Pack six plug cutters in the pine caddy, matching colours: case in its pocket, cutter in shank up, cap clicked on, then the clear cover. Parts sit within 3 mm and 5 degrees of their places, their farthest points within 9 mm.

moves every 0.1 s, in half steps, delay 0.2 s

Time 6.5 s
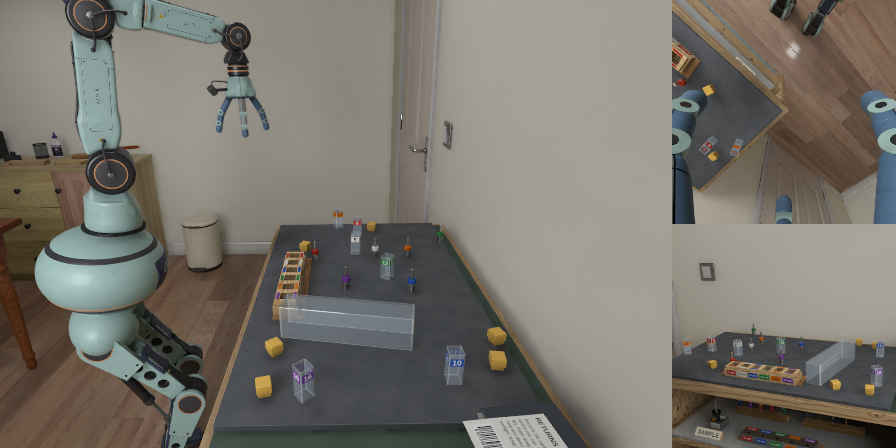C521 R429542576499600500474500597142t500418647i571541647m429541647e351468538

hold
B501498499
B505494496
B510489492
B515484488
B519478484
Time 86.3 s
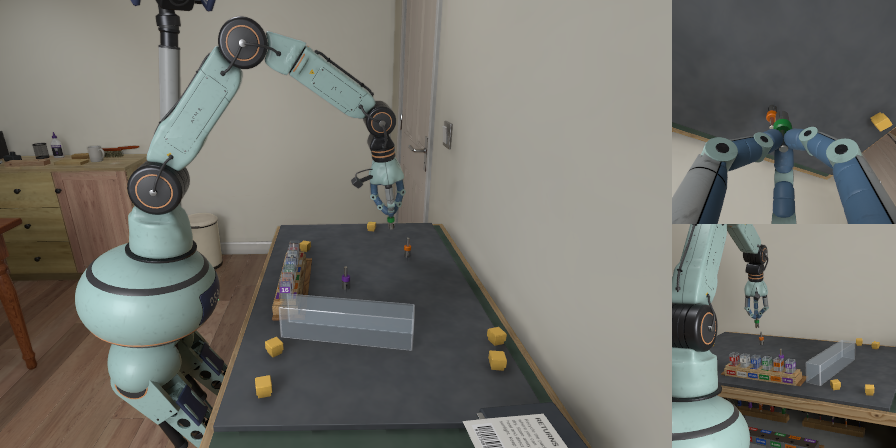C521 R531590523514598514498486599003t500490646i508504646m492504646e448485502

R415496441495500504500
R412496439495500504500
R412496439496500506500
R412498439
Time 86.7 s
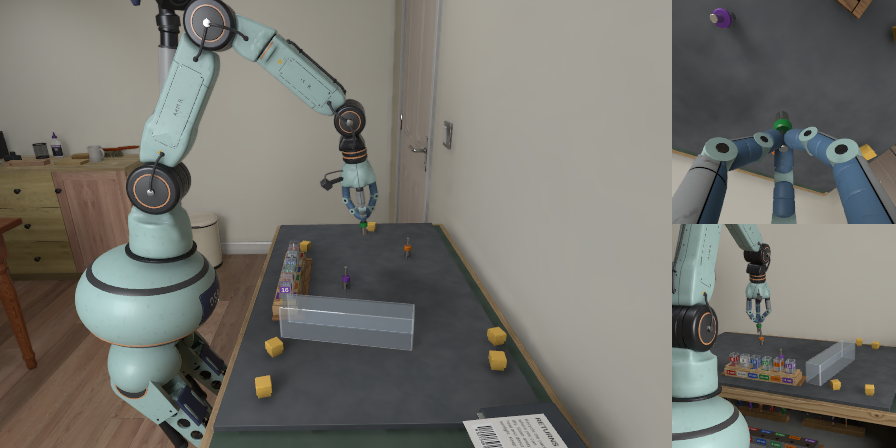C521 R512589510512599512498489599003t500490646i508504646m492504646e433477497

R412500439498500505500
R412500439
R412500439497500503500
R412502439
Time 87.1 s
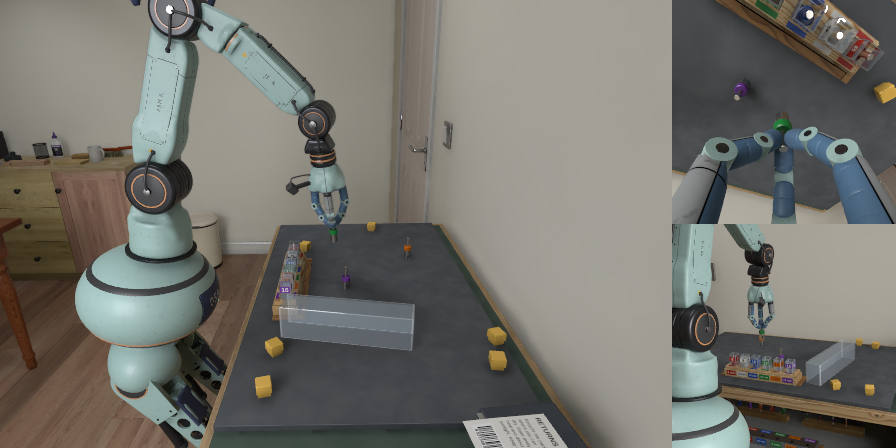C521 R493588497510599510499490599003t500490646i508504646m492504646e419471495

R418508444497498503500
R441518458
R466524472497500503500
R487518488
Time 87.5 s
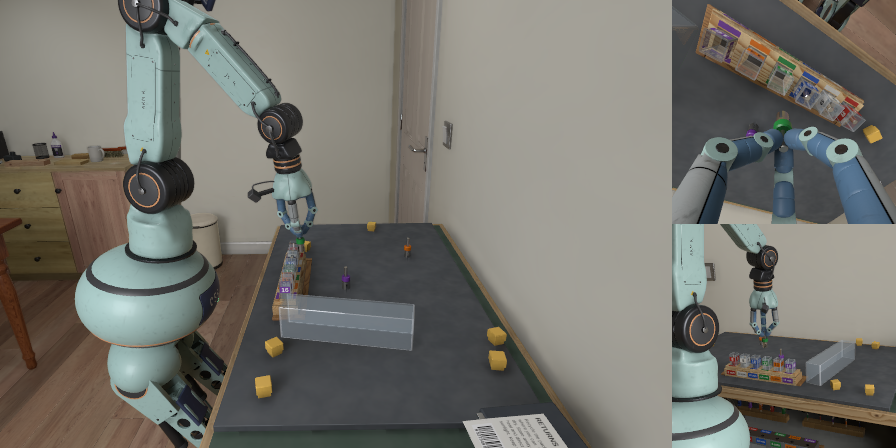C521 R474589484509599509498491600003t500490646i508504646m492504646e405469496

R497506497
Rm512492493
hold
hold
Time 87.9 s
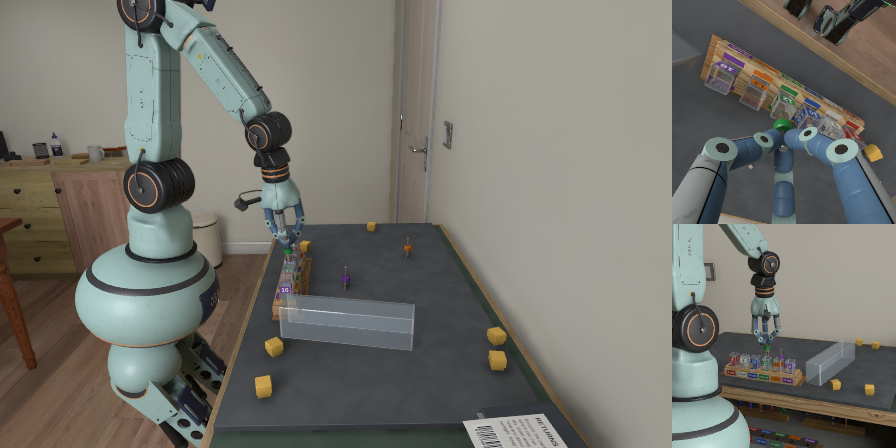C521 R469593481508599508499492600003t500490646i508504646m492504646e405469496

R503504501499500503500
R503508501498500507500
R501512502500500504500
R501516502
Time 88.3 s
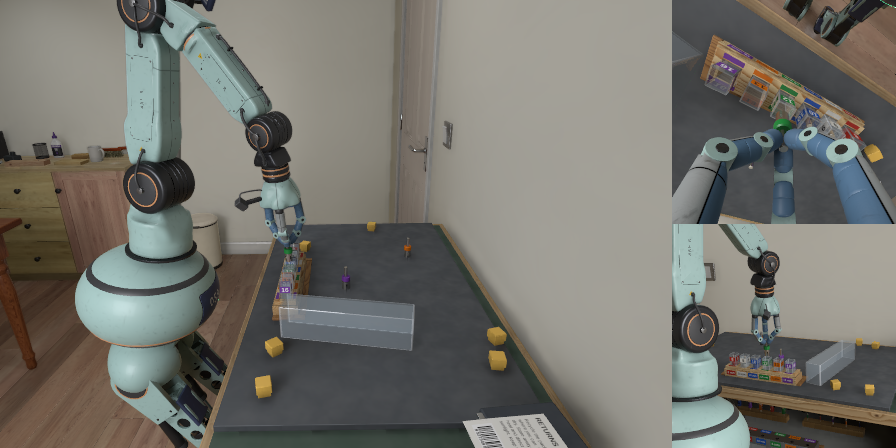C521 R469593481507599508498492600003t500490646i508504646m492504646e406469496

R500522500
R500526500
R500526500
R498526501
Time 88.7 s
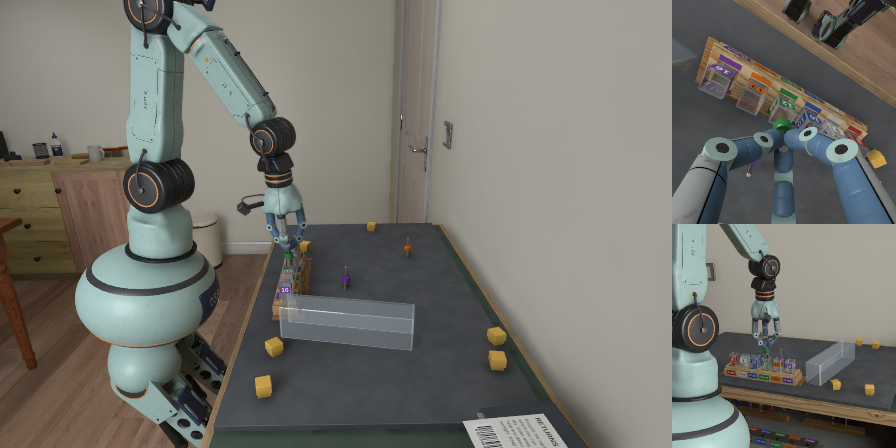C521 R469596481505600508499493600003t500490646i508504646m492504646e410470495

R498524501
R500522500
R500518500
R502512499
